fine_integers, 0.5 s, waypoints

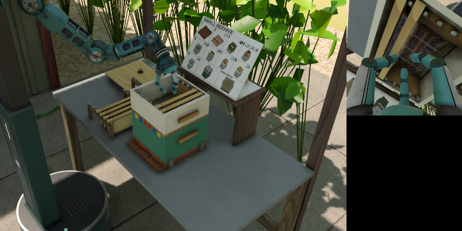R 457 -450 348, 1 -25 -97, 3 97 -24, 36, tips 0 -26 152, 23 13 153, -23 13 153. Base. Camera -522 -1620 1360, 52 61 -61, 77 -64 1
45725,-44965,34793,421,31046,-3863,3623,0,-2608,15228,2330,1345,15251,-2274,1313,15270,0,0,0

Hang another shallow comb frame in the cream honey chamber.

42585,-29049,35136,355,30986,-4501,3623,0,-2616,15226,2330,1287,15240,-2262,1264,15259,23,0,2
